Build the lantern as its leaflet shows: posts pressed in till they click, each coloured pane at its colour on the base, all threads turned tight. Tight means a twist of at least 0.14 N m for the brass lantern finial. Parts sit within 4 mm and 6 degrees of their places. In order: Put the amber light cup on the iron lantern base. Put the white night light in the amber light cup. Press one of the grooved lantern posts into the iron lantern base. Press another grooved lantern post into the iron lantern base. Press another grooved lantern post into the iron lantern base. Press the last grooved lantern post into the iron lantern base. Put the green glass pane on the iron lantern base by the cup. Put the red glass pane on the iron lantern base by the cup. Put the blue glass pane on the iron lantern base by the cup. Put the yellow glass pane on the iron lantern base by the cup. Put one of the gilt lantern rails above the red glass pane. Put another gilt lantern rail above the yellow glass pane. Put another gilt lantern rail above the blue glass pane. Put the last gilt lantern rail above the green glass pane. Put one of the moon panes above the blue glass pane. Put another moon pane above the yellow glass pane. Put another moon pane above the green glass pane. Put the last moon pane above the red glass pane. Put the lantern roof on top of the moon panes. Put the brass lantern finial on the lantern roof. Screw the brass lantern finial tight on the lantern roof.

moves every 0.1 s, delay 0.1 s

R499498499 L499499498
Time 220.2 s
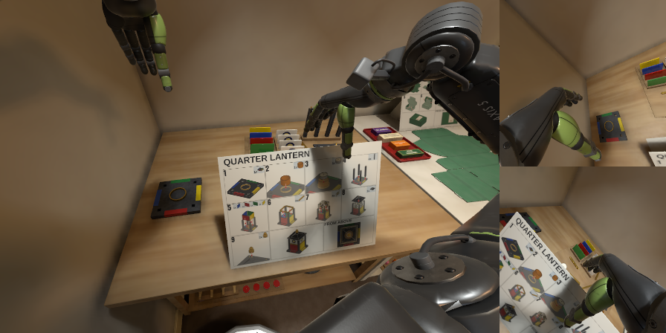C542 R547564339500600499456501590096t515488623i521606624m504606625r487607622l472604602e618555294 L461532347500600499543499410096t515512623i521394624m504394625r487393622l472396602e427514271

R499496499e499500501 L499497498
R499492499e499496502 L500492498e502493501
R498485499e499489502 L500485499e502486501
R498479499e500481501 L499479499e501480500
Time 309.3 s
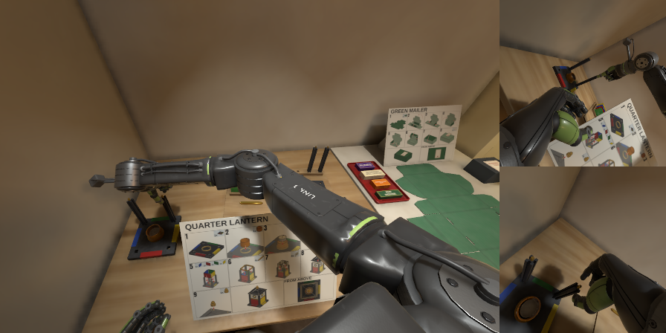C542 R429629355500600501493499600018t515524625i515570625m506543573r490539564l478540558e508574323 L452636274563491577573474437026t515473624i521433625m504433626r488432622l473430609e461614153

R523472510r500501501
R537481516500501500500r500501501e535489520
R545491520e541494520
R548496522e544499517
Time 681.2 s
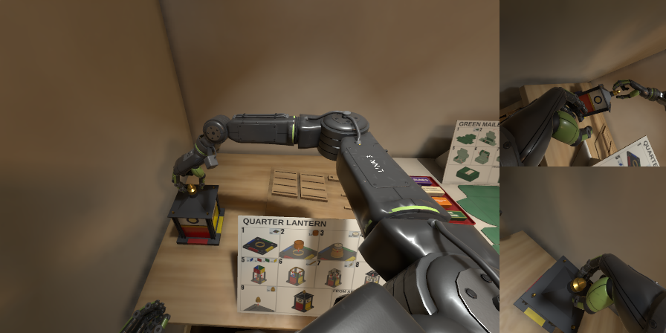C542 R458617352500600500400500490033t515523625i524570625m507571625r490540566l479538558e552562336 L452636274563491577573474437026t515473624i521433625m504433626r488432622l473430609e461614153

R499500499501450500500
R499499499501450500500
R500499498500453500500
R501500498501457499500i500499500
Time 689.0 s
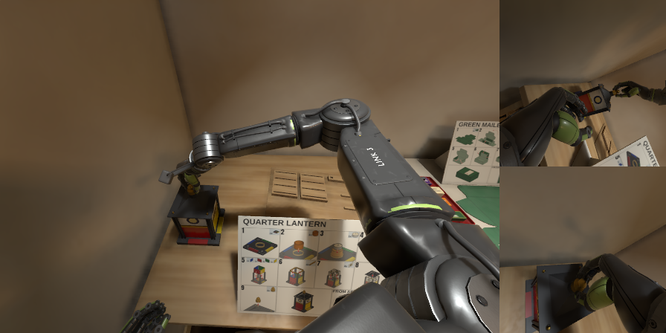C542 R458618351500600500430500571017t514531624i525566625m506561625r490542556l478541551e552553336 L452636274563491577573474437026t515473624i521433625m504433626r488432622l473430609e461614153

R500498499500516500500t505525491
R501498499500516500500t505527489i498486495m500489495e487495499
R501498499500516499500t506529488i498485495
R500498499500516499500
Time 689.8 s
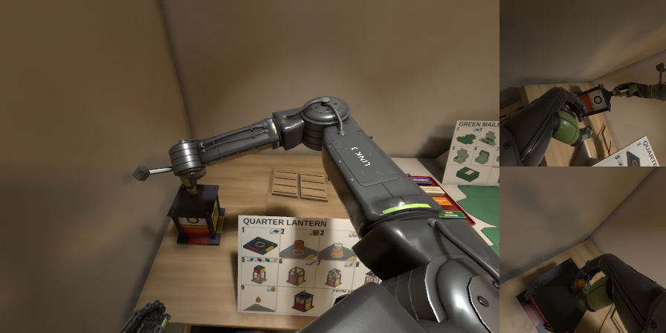C542 R458617351500600500471500596016t511532623i524565625m506561625r489543556l478542551e542552336 L452636274563491577573474437026t515473624i521433625m504433626r488432622l473430609e461614153

R501498499500507500500
R501498499500506500500t512528489i497486495
R500498499500506500500
R500498499500506500500
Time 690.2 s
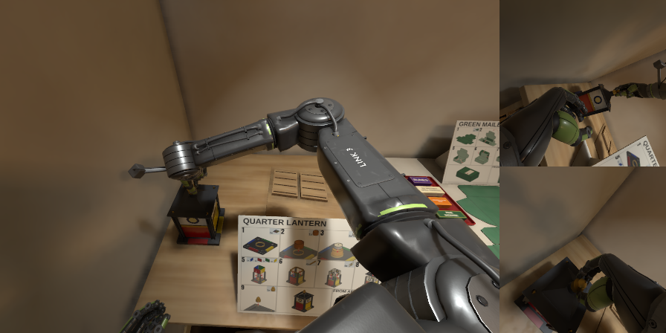C542 R458617351500600500482500598015t510532623i524565625m505561624r489543556l478542551e539552335 L452636274563491577573474437026t515473624i521433625m504433626r488432622l473430609e461614153

R500498499500506499500
R500498500500506499500t513528488i497485494m500489495
R500498500499505500500
R500499499499505500500
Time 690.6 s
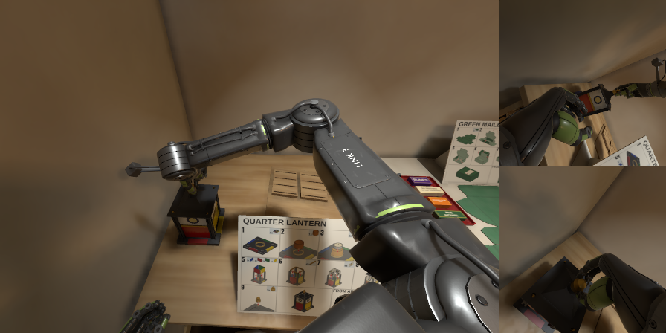C542 R458617351500600500490500599014t511533623i525565625m505559624r489543556l478542551e536552335 L452636274563491577573474437026t515473624i521433625m504433626r488432622l473430609e461614153

R500499500500506500500
R500499500500506500500i496483494m500491496
R500499500500506500500
R500499500500506500500t514527488
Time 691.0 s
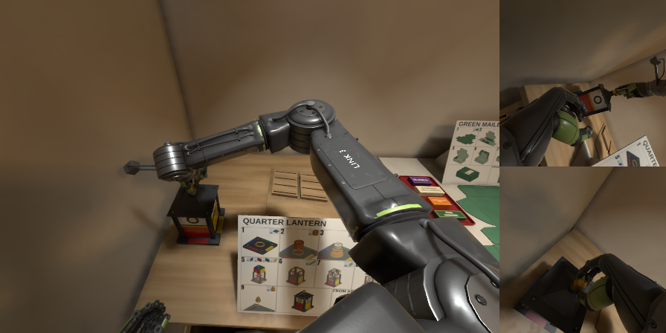C542 R458617351500600500497500600014t511533623i525565624m505559624r489543556l478542551e534553335 L452636274563491577573474437026t515473624i521433625m504433626r488432622l473430609e461614153

R500499500500506500500e493497498
R500499500500506500500
R500499500500498500500
R500499500
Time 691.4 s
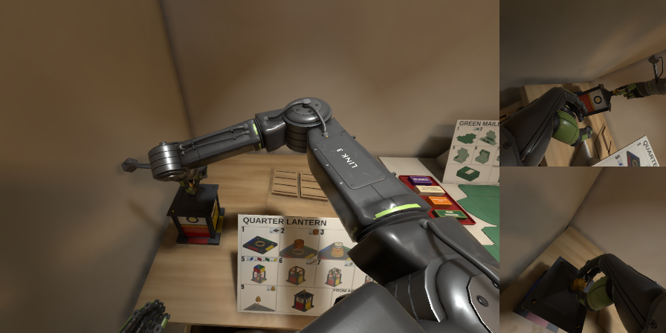C542 R458616351500600500504500600014t511533623i524565625m505559624r489543556l478542551e532552335 L452635274563491577573474437026t515473624i521433625m504433626r488432622l473430609e460614153

hold
Rt514527488i497482494m501493497
hold
Rt508514496i498491498m500496499
Rt499500500i499500500m499500500
Rt499498500i499502500m499502500
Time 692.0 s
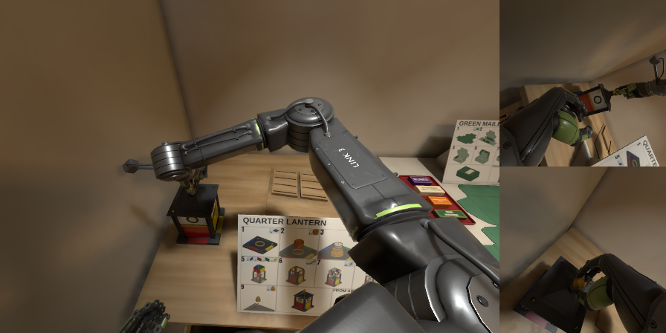C542 R458617351500600500500500600014t513533623i525566625m506559624r489543556l478542551e533552335 L452635274563491577573474437026t515473624i521433625m504433626r488432622l473430609e460614153

Rt500496500i500504500m500504500
Rt502490500i500509500m500511500r500499502l500499501
Rt503489500i500509500m501514500r501496504l501497503
Rt503492500i499503500m501511501r500499505l501498505
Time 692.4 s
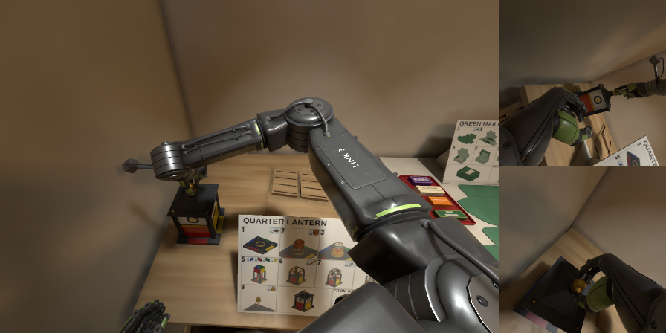C542 R458617351500600500501500600029t512525624i524573625m505566624r490543557l478541551e533552335 L452635274563491577573474437026t515473624i521433625m504433626r488432622l473430609e460614153

Rt502497500i499498500m501504501r500499503
Rt501500501r500501505l500500502
Ri500499500l500501503
hold
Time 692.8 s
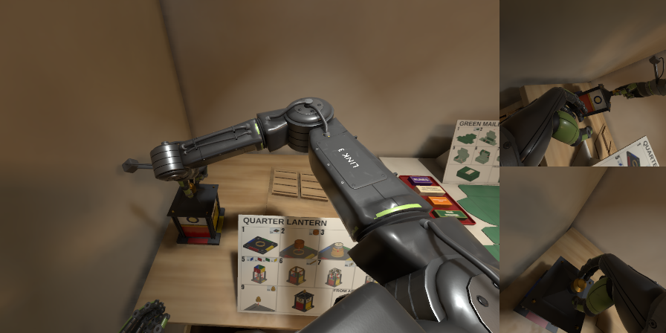C542 R458617351500600500501500600039t515520624i523573625m506574625r490541561l478539555e533552335 L452635274563491577573474437026t515473624i521433625m504433626r488432622l473430609e460614153

Rr500500502l500500503
hold
R501495500t500488500i500512500m500512500r500499501
R501488500r500499501l501500501
R501479499
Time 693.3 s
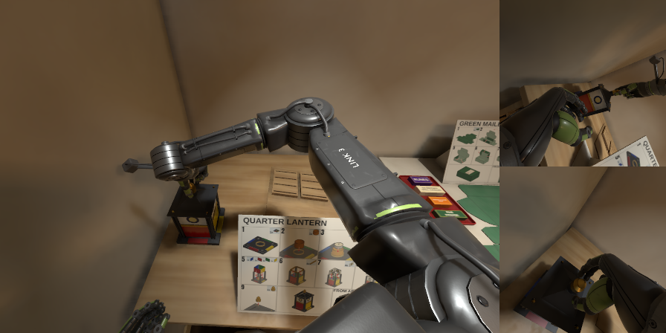C542 R458616351500600500501500600042t515518625i524575625m506575625r490541565l478539559e533551335 L452635274563491577573474437026t515473624i521433625m504433626r488432622l473430609e460614153

R503471499
R512470498500498500500
R528476498500495500500
R541485498500493500500
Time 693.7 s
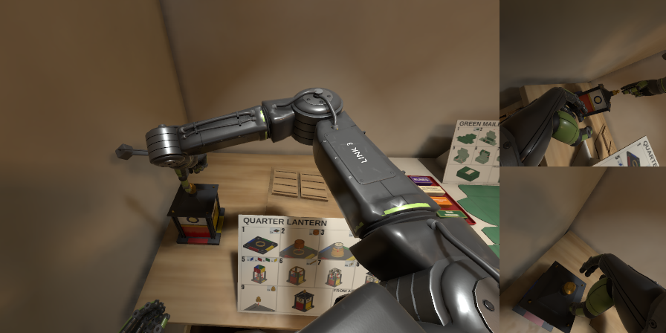C542 R459607351500600500500500600061t515509625i524585625m506585625r490540566l479539560e537546335 L452635274563491577573474437026t515473624i521433625m504433626r488432622l473430609e460614153

R548493498500493500500
R549498497500493500500
R548499497499492500500e556501494
R542500497499493500500e550501491
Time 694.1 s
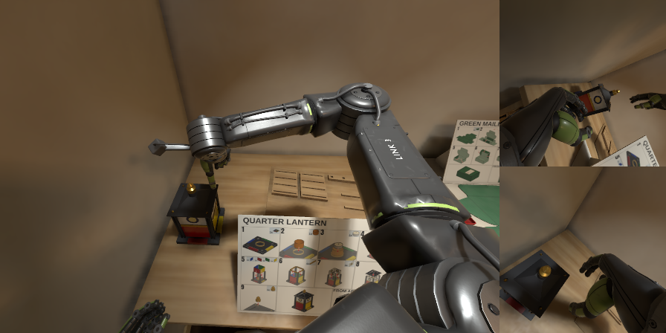C542 R479601349500600501489499599062t515508625i524585625m506585625r490540566l479539560e559545335 L452635274563491577573474437026t515473624i521433625m504433626r488432622l473430609e460614153

R535500497500494499500e542502490
R527500498500496499500e531501490
R519499498500497500500e523500491
R511499498e514503495
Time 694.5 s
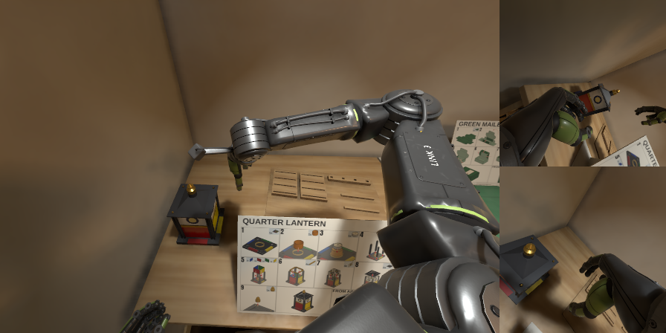C542 R495602348500600500480500598062t515508625i524585625m506585625r490540566l479539560e577546330 L452636274563491577573474437026t515473624i521433625m504433626r488432622l473430609e460614153

Re505501498
hold
hold
R499499500
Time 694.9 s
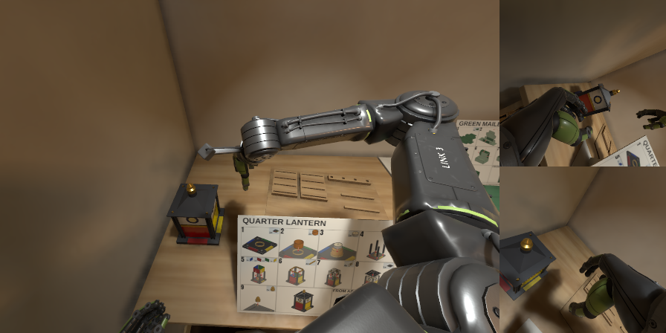C542 R498602348500600500478500598062t515508625i524585625m506585625r490540566l479539560e581546329 L452635274563491577573474437026t515473624i521433625m504433626r488432622l473430609e460614153

hold
hold
hold
hold
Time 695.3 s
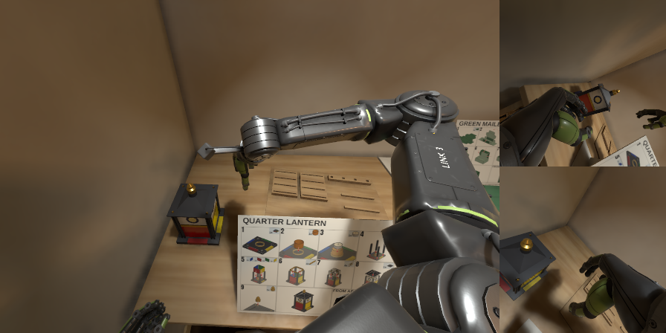C542 R498602348500600500479500598062t515508625i524585625m506585625r490540566l479539560e581546329 L452635274563491577573474437026t515473624i521433625m504433626r488432622l473430609e460614153

hold
hold
hold
hold
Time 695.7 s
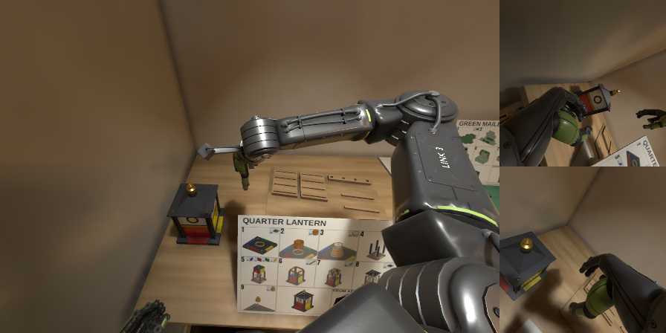C542 R498602348500600500479500598062t515508625i524585625m506585625r490540566l479539560e581546329 L452635274563491577573474437026t515473624i521433625m504433626r488432622l473430609e460614153

done
